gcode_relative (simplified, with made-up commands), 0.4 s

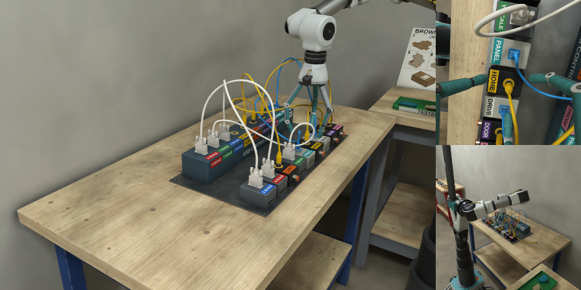R 437 -39 91, 0 0 -100, 94 -34 0, 80, tips 0 -45 200, 40 23 200, -41 24 200. Base. Camera 31 1012 532, 52 -75 -41, -82 -57 0

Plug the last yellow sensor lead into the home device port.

G91 G1 X0.4 Y0.0 Z6.0 A0.0 B0.0 C0.0 S84.7
